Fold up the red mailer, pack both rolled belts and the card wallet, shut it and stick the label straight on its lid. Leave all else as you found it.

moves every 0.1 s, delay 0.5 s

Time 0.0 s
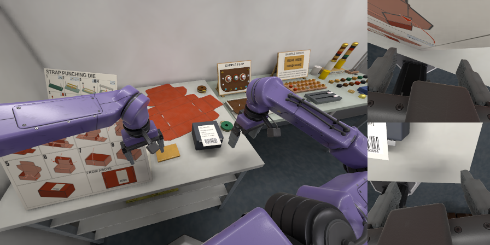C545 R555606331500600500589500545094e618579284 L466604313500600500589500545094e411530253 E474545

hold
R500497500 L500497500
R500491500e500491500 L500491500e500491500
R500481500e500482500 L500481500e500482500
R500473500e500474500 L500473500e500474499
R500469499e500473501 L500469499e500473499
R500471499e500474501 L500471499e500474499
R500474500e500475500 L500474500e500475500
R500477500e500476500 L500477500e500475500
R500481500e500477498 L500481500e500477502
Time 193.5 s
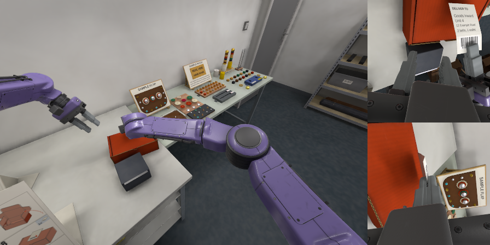C542 R432614365451561562471421555000e537569301 L403603353548588501580456541036e403532276 E498542

R501518497
R501512498
hold
hold
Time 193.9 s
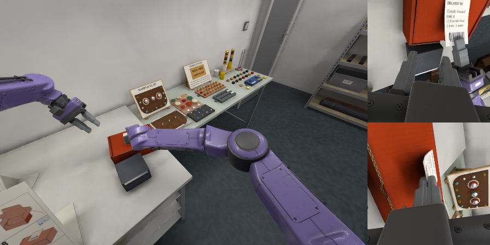C542 R434628361450561562471421554000e539574302 L402604353548588501580456541036e402532276 E498542

hold
R500499500500500500512
hold
hold
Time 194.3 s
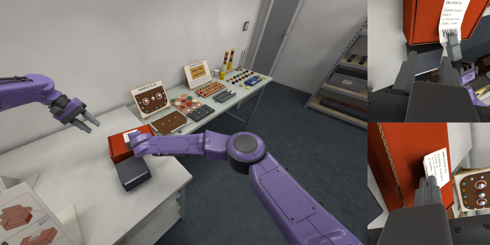C542 R435632360450561562471421555000e539576302 L403604353548588501580456541036e403532276 E498542

hold
hold
hold
R501500499
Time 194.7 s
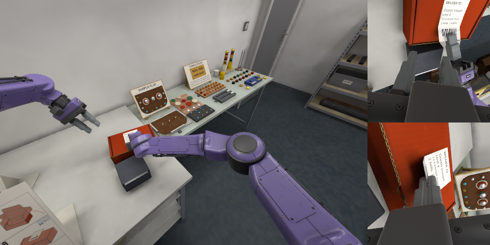C542 R435632360450561562471421555012e539576302 L403604353548588501580456541036e403532276 E498542

R503499496
R505499492499500500500
R507498488498500499500
R508495486496500498500
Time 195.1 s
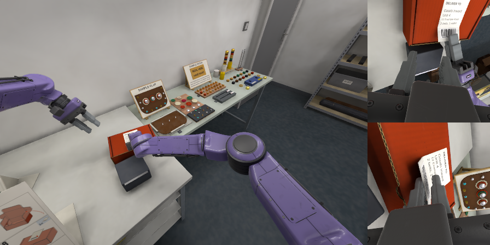C542 R435632360450561562471421555012e539576302 L403604353548588501580456541036e403532276 E498542

R507488488492500496500
R507480493488501493500e501483499
R510476501484500492500e499485499 Le503501500
R516475510483500491500e500490499
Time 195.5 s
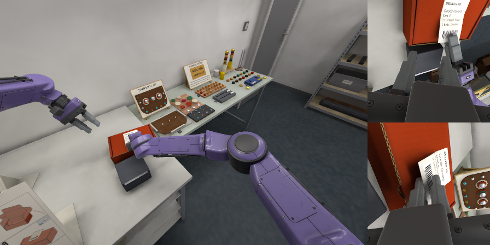C542 R436632358451562561471422555012e541575302 L403604353548588501580456541036e403532276 E498542

R529476522483500491500e503494501
R541481530484500492500e508498502
R550488536488500494500e518502503
R554494537e526504505
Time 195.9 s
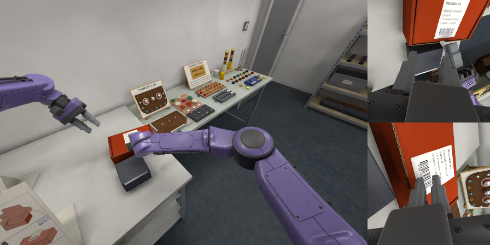C542 R439625355456572553466432565012e542569303 L403603353548588501580456541036e403532276 E498542

R555498537497500499500
R555499536499500499500
R549499532499500499500
R539501525
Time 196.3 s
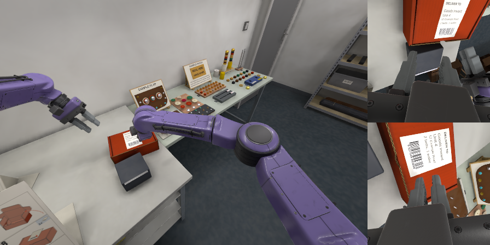C542 R452618364463585538460449576012e546568303 L403603353548588501580456541036e403532276 E498542

R524501515
R510500506
hold
hold
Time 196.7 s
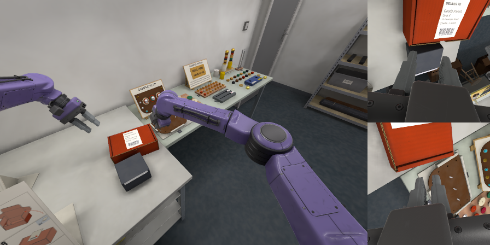C542 R469618376464586535459451577012e555569304 L402603353548588501580456541036e403532276 E498542

hold
R500500500500500500540 L507509508500499506500
R500500500500500500540 L513519516499499512500
R500500500500500500540 L521529525499498518500
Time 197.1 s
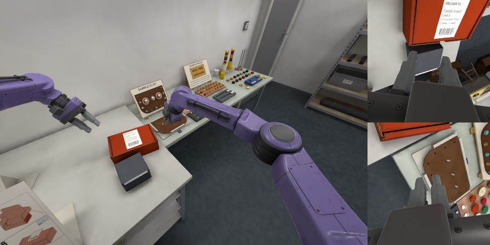C542 R477618381465587535459452578012e558570304 L402603353548588501580456541036e403532276 E498542

R501501501500500500540 L525534530499498521500
R501500500500500500537 L527537533499497523500
R500500500 L527538533499498523500
L528539532499498521500
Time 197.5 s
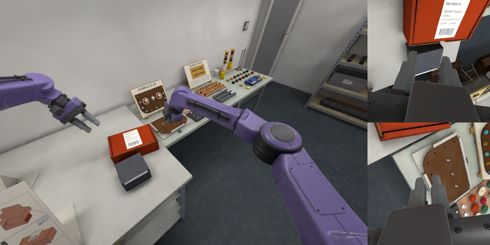C542 R477618381465587535459452578033e558570305 L404605355545589502581459542036e407532279 E498542

R500500500 L529539529500498518500
L529538524500498512500
L527534518
L517527510
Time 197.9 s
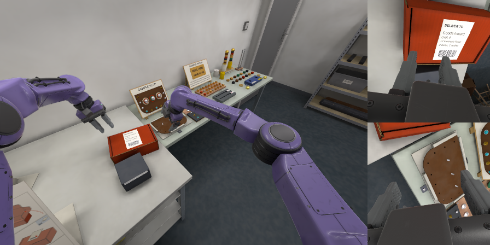C542 R477618381465587535459452578094e558569304 L412617365521598500587481545036e422538289 E498542

L508520504
L501511501
L500504500
L501500498
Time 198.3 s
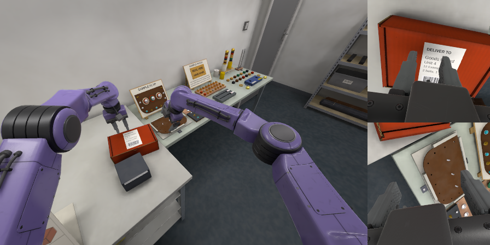C542 R477618381465587535459452578094e558570304 L422630375501600499588500547036e433551297 E498542

L502495496
L506494489
L509495483
L508502485
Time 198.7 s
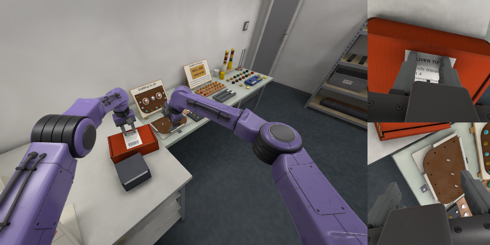C542 R477618381465587535459452578094e558570305 L425636377500600500588500547036e434555298 E498542

L504508492
L500509498
L499505500
L500499498
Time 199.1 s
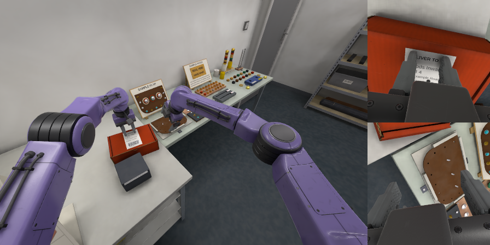C542 R477618381465587535459452578094e558569304 L427635375500600500588500547036e436549296 E498542

L502495496
L505494489
L508495484
L507502485
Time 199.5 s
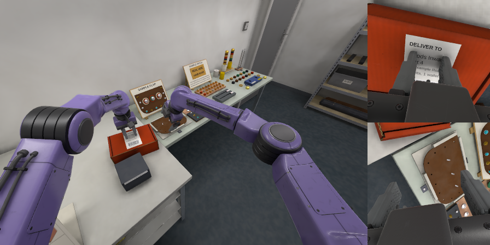C542 R477618381465587535459452578094e558570305 L428636372500600500588500547036e437548296 E498542

L504508492
L501509499
L500505501
L501498499
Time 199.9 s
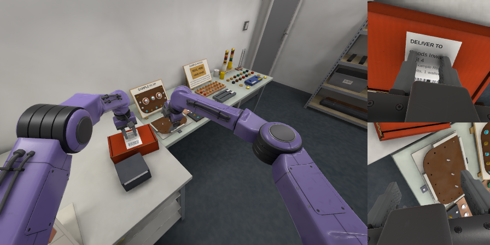C542 R477618381465587535459452578094e558570304 L430635369500600500588500547036e438543293 E498542

L502494496
L506493490
L508496484
L508503485
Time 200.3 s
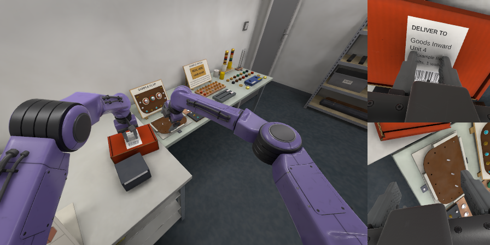C542 R477618381465587535459452578094e558570305 L431636367500600500588500547036e439543293 E498542

L504508492
L501508499
hold
L500498499
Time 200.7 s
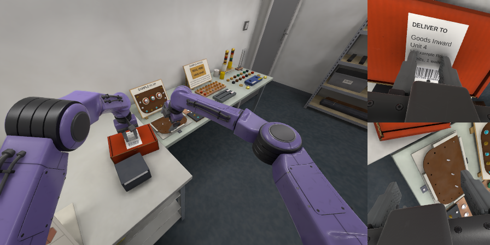C542 R477618381465587535459452578094e558570304 L432635364500600500588500547036e441539291 E498542

L502494496
L505493490
L509495484
L508502486
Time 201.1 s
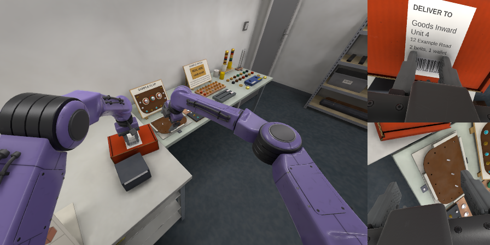C542 R477618381465587535459452578094e558570305 L433637362500600500588500547036e441538291 E498542

L504508492
L500509498
L499505500
L500494501
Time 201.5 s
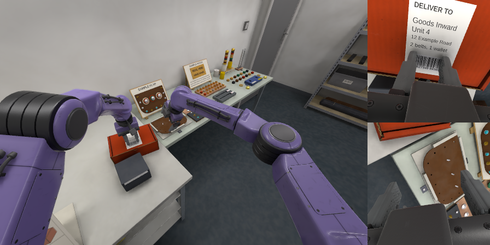C542 R477618381465587535459452578094e558570304 L435635359500600500588500547036e443535288 E498542

L500487501
L500487501
hold
L500498499
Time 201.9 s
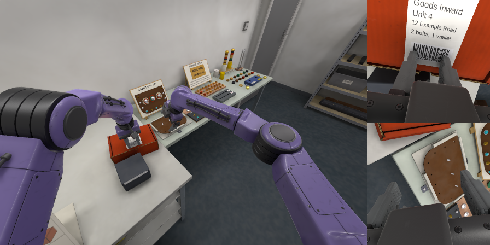C542 R477618381465587535459452578094e558570305 L436637357500600500588500547036e443534288 E498542

hold
hold
L499488500500500500540
L498476499500500500540
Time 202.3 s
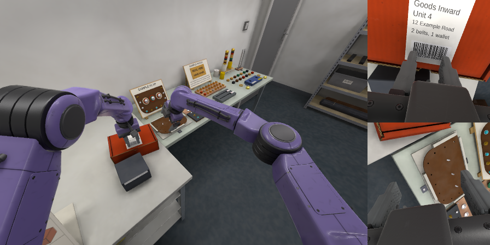C542 R477618381465587535459452578094e558570304 L436633357500600500588500547036e443533287 E498542

L491470495500500500540e500484487
L481474488500500500540
L466480480500500500540
L453485474500500500540
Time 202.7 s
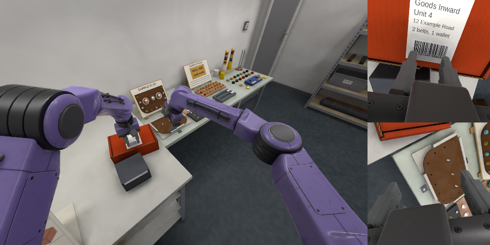C542 R477618381465587535459452578094e558570304 L436633357500600500588500547036e443532287 E498542

L444488470500500500534
L442489468
L443489468
L445489469
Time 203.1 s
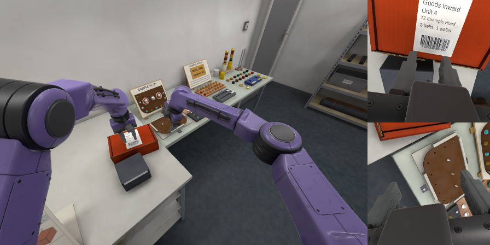C542 R477618381465587535459452578094e558569305 L432623355500600500588500547044e441526282 E498542

L452490473
L461492478
L476496487
L489498494
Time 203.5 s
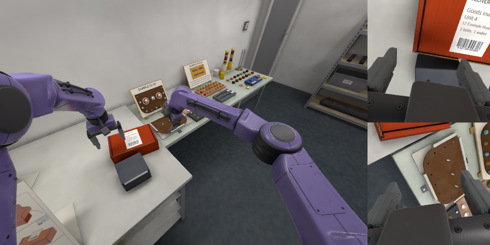C542 R477618381465587535459452578094e558570305 L412619344501600501588499547094e432519275 E498542

hold
hold
hold
L513505512500500501460
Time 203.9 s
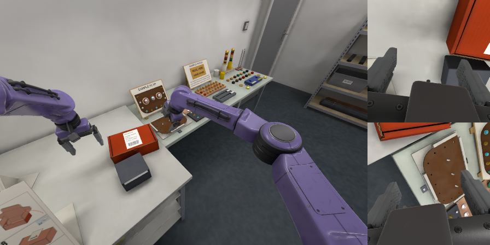C542 R477618381465587535459452578094e558570305 L396616335501600501588499547094e424516269 E498542

L526510525500500501460
L539514538500500501460
L544516543501500500500
L547517545
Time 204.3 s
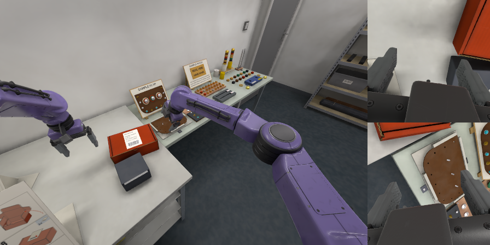C542 R477618381465587535459452578094e558569304 L394615334500600500588500547094e424516269 E498542

L546517545502500500500
L546519543
L545522540
L542529533
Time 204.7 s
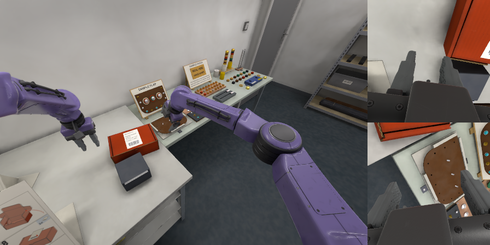C542 R477618381465587535459452578094e558569305 L403619343499600500588501547036e430521277 E498542

L535532524501500500500
L522529513
L509521506
L501511501
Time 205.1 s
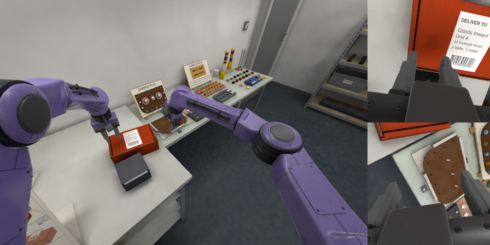C542 R477618381465587535459452578094e558569305 L420625359499600501588500547036e436532287 E498542

L500505500501500500500
L500501498
L502497495
L505496489
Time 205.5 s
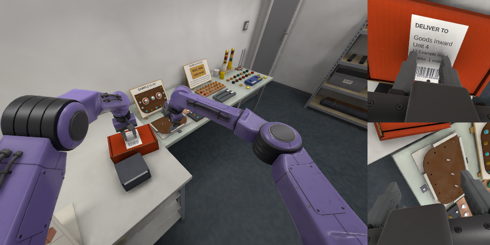C542 R477618381465587535459452578094e558569304 L431636367499600501588500547036e440542292 E498542

L508497483
L507502486
L504508492
hold
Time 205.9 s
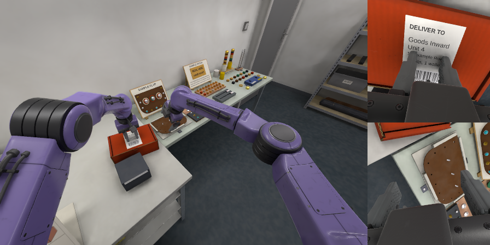C542 R477618381465587535459452578094e558570305 L431636367499600503588500547036e441541292 E498542

hold
L500501498
L502497496
L505496489
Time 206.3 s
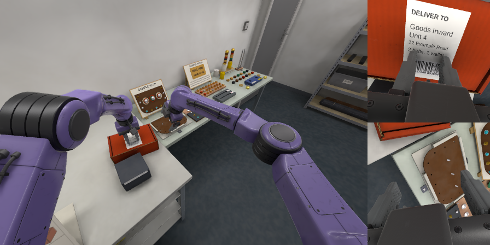C542 R477618381465587535459452578094e558570305 L434637363499600503588500547036e442537291 E498542

L508497485
L507503486
L504508493
hold
